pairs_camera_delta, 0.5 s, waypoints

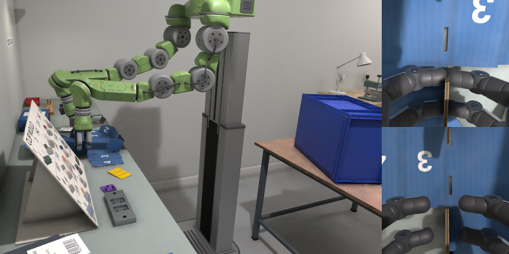R -518 18 1424, 21 88 41, 44 29 -85, 26, tips 18 -21 130, 18 20 130, -18 21 131, -18 -20 131. L -443 93 1239, -9 96 27, 44 28 -85, 0, tips 18 8 130, 18 -6 130, -18 -6 131, -18 8 131. Base. Camera 505, 5 -95 -29

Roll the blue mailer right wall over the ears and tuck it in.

R: position x=+1 y=+2 z=+2 rotation rx=-0.2 ry=-0.2 rz=+0.3 grip=-14 thumb thumb_x=+0 thumb_y=+6 thumb_z=+0 index index_x=+0 index_y=-9 index_z=+0 middle middle_x=+0 middle_y=-9 middle_z=+0 ring ring_x=+0 ring_y=+9 ring_z=+0 | L: position x=+13 y=-6 z=+5 rotation rx=-9.5 ry=-6.3 rz=+18.8 thumb thumb_x=+0 thumb_y=-15 thumb_z=-11 index index_x=+0 index_y=+24 index_z=-20 middle middle_x=+0 middle_y=+25 middle_z=-21 ring ring_x=+0 ring_y=-26 ring_z=-21 | base forward=+0 left=+0 turn_left=+0.0
